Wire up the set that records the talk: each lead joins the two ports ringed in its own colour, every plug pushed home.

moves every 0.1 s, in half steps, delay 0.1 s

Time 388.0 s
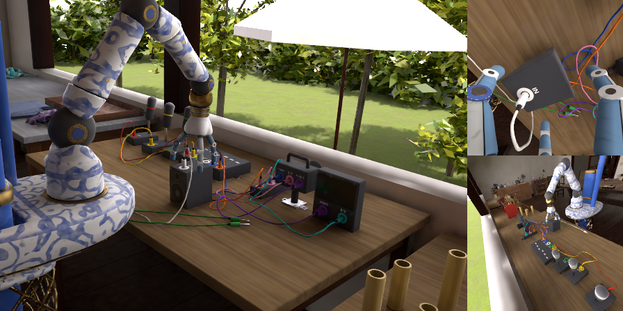C518 R477616597494600497596505471131t500426647i564537647m437536647e442504546

R500420500t500508502i488493503m511494503
R499430498t500499500i498499500m502499500
R500446500t500500499m500500499
R500460500t500499499i505503498
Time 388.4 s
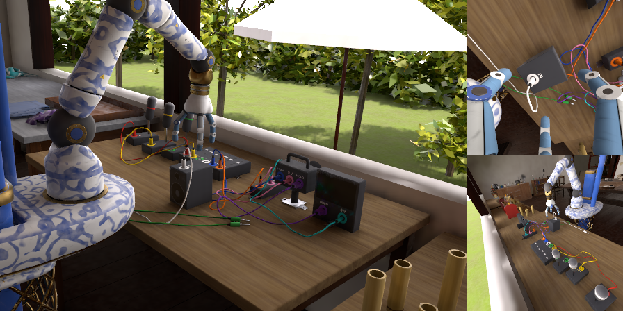C518 R477600597494600497596505471117t500431648i557533648m443533648e436500542

R500476500t500509501i490494501m510494501
R500490500t500502499i500500499m500500499
Rt500506500i494496500m506497500
Rt500496499i505503498m495503498
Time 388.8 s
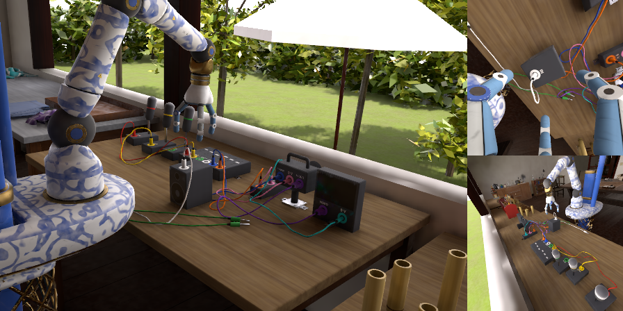C518 R477595597494600496596505471112t500435647i555532648m445532648e435499542

Ri504502499
Rm496502499
Rt500499500
hold
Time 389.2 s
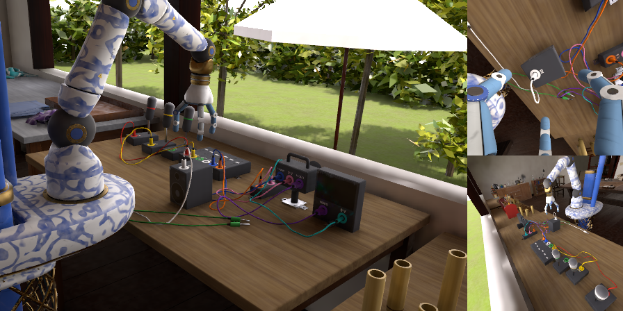C518 R477595597494600496596505471120t500432647i558534647m442534646e435499542

hold
R511498483t500508500i495497500m505497500
R525496462t500514500i490494500m510494500
R537496442t500512500i489494500m511494500
R544498426i489494500m511494500
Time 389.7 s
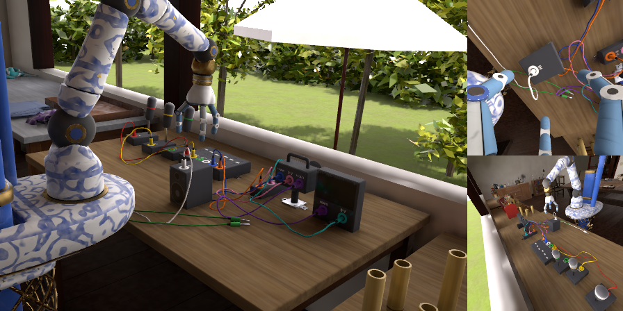C518 R481595591494600497596505471103t500442647i552530647m448530646e434498539

R550502415t500503500i489494500m511494500
R550506412t500503500i489494499m511494499
R546512416t500505500i490494495m510494495
R541516424t500508500i490494490m510494490
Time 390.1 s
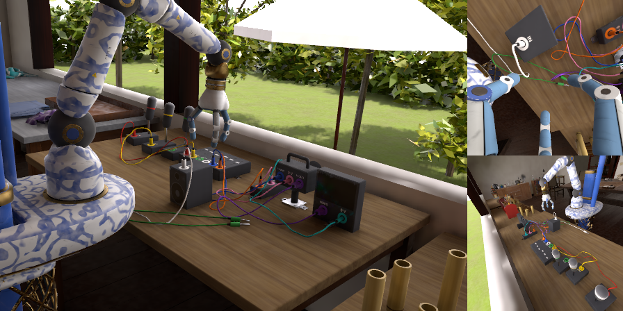C518 R492596573494600497596505471080t500447647i539523646m461523646e436498534

R531512443t500509499i489494488m511493488
R519508463t500512493i490494491m510494491
R510504481t500512489i491494495m509495495
Rt500512487i491495498m508495498
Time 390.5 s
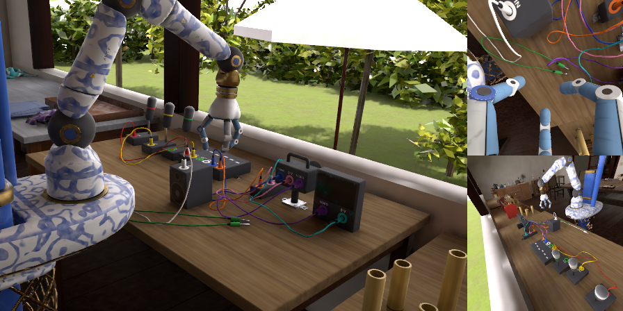C518 R498598562494600497596505471051t500460643i526515634m474515634e438498532

Rt500510492i495497499m505497499
Rt500508496i496498500m504498500
Rt500506499
Rt500505500
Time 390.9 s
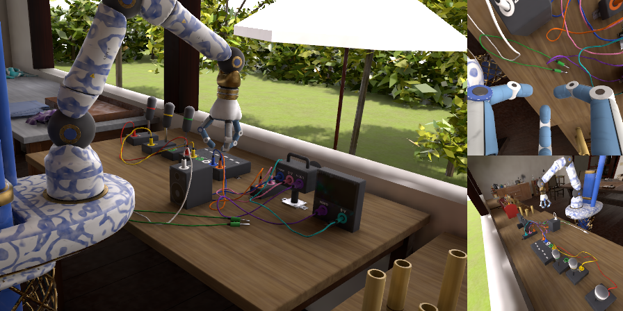C518 R499598561494600497596505471033t500473633i519511633m481511632e438498532

Rt500504500
Rt500504500
R502500499 B500501500
R503500496 B500502500
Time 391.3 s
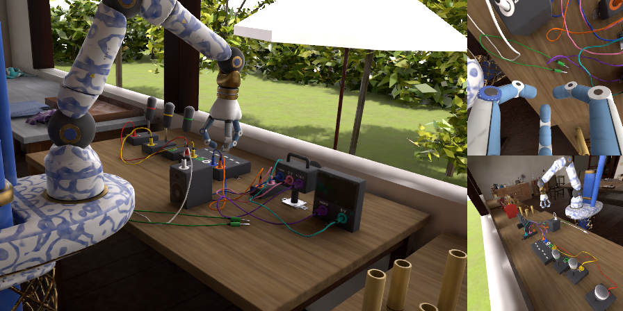C518 R499598561494600496596505471028t500478633i519511633m481511633e438499532

R503498496 B500503500
R504498495 B500503500
R505500493 B500504500
R507500492 B500505500
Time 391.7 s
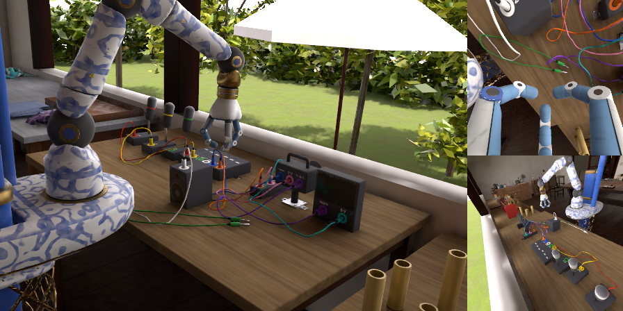C518 R499598561494600497596505471027t500479632i519511633m481511633e437499533

R507500492 B500506500
R508500489 B500507500
R510500488 B500507500
R511500487 B501508500
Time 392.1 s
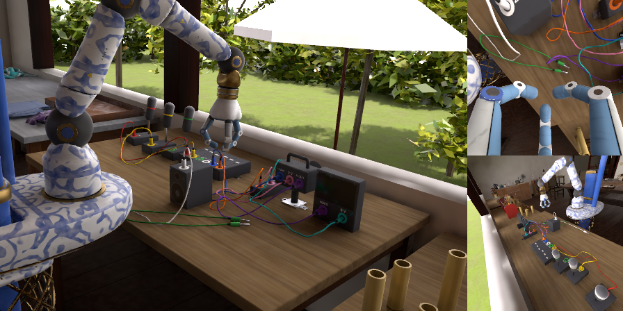C518 R499598561494600497596505471027t500479632i519511633m481511633e436499534

R513500486 B501509500
R513500486 B500510500
R514498484 B500510500
R515498481 B500511500
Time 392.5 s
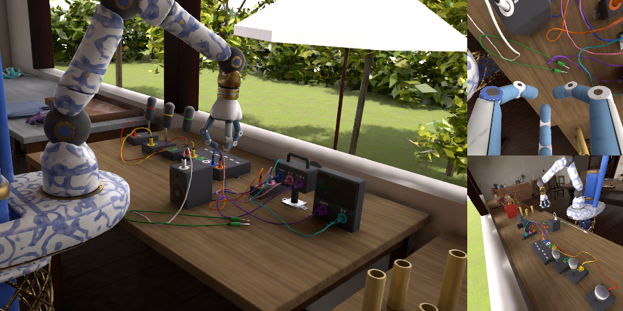C518 R499598561494600497596505471027t500479632i519511633m481511633e435500537

R516500483 B500512500
R516500483 B500512500
R516500480 B501513500
R518500479 B501513501
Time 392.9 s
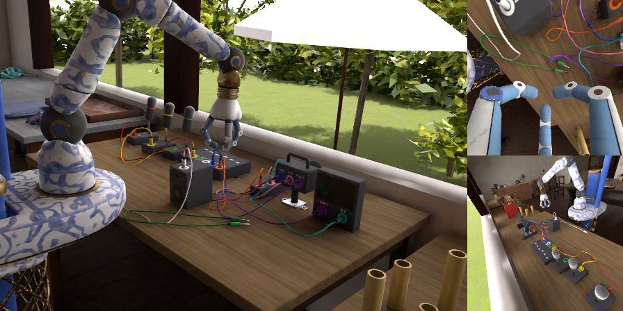C518 R499598561494600497596505471027t500479632i519511633m481511633e433500540

R518500479e514506488 B500514501
R519500476 B500514500
R517500477 B500515499
R521500480 B500515500
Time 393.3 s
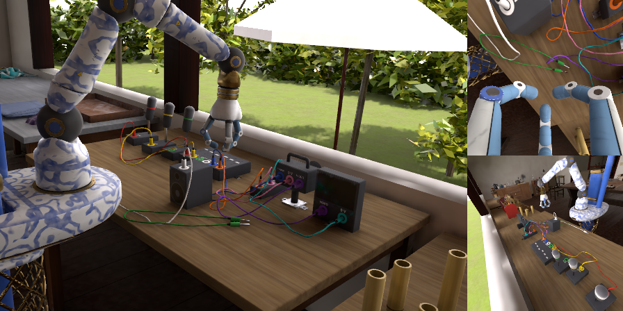C518 R499598561494600497596505471027t500479632i519511633m481511633e432502543

R520498478 B501516500
R521500475 B501516500
R521500475 B500516500
R521498475 B500516501
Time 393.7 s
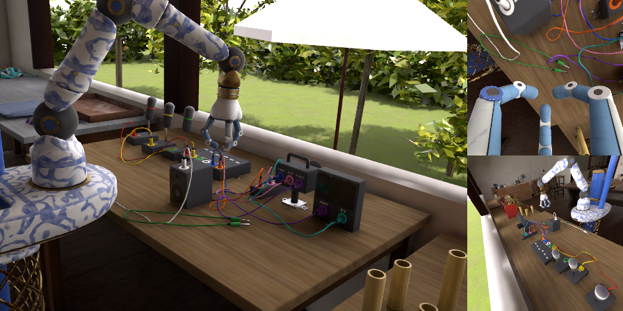C518 R499598561494600497596505471027t500479632i519511633m481511633e430503547

R522500473 B501517500
R523502474 B501517500
R523500474 B500517500
R522498473 B500517500
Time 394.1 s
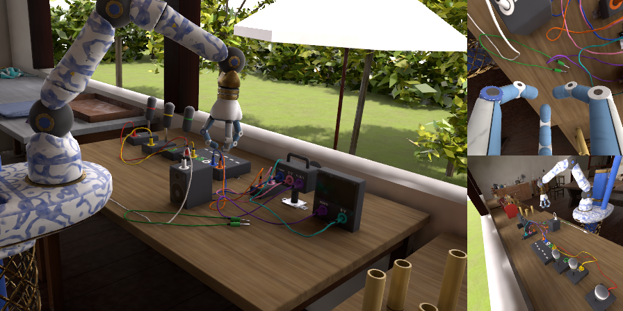C518 R499598561494600497596505472027t500479632i519511633m481511633e429505551

R523500474 B500517500
R523500476 B501517500
R521500475498500501500 B501517500
R523500474 B500517500
